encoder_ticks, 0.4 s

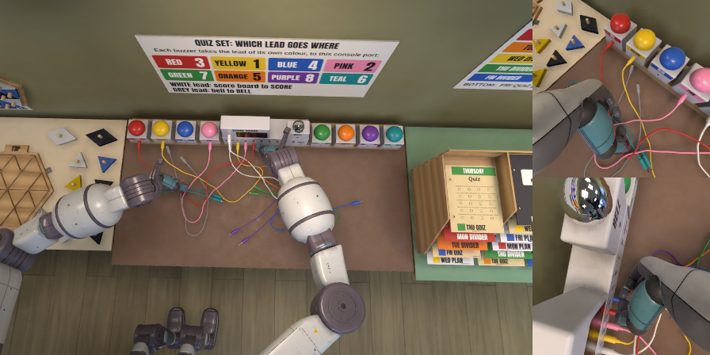R joints 88 56 -83 78 84 -54 130, 839 -380 53, 42 71 -57, -4 -61 -79, 0, tips 24 44 133, 27 68 137, 8 56 78. L joints 76 22 -68 100 47 -93 139, 688 -100 84, 1 -63 -78, -39 -72 57, 10, tips 24 -36 133, 26 -80 135, 9 -54 93. Torso joints 493. Base. Camera 469 -405 1236, 22 0 -98, 3 -100 1
3044,2687,1108,2938,3002,1429,3527,0,24,44,133,27,68,137,8,56,78,2911,2293,1278,3186,2583,990,3633,10,24,-36,133,26,-80,135,9,-54,93,493,0,0,2048

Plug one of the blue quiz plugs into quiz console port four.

3061,2673,1093,2915,3017,1431,3516,0,29,64,122,32,47,123,8,55,79,2912,2292,1279,3183,2584,991,3631,10,24,-36,133,26,-81,135,9,-54,93,492,0,0,2048
